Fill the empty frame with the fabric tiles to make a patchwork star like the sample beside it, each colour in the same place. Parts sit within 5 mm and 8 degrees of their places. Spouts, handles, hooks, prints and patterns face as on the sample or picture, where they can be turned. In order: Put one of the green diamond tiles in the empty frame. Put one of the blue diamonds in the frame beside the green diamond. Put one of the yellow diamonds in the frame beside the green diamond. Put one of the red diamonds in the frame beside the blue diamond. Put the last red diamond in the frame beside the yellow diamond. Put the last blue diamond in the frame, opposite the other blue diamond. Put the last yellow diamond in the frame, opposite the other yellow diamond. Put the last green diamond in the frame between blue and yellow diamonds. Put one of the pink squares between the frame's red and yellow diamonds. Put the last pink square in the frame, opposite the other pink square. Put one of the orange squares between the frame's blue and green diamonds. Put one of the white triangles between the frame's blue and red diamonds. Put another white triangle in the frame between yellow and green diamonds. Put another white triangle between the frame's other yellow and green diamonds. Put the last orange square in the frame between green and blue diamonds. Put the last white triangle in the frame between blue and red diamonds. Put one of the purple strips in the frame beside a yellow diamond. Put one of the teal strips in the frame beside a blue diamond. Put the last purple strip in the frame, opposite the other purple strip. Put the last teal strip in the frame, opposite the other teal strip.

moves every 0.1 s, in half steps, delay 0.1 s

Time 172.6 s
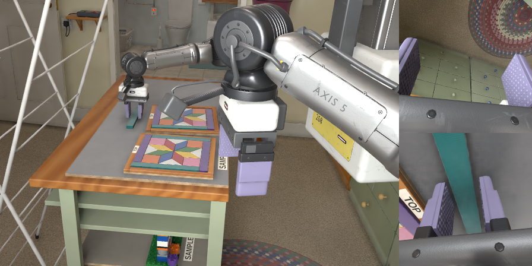C524 R449637580500600500400500504031e526581606 L518569371500600500484500599094e582555331

hold
hold
R498500499500500500490
hold
R500500500
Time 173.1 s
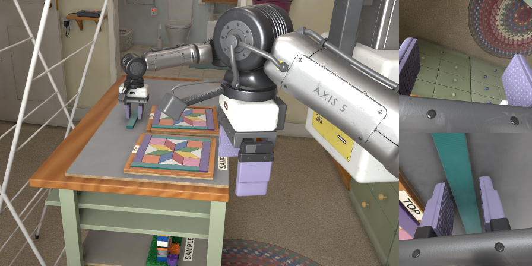C524 R449637580500600500400500504031e526581606 L518570372500600500484500599094e582555331

hold
hold
R500500500500500500497
hold
hold
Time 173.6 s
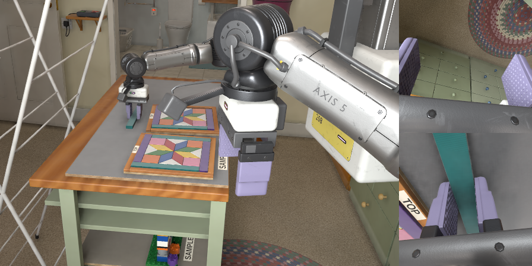C524 R449637580500600500400500504022e526581606 L518570372500600500484500599094e582555331

R500498500500500500508
R500480500
R500456500
R500434500
R500428500500502500500
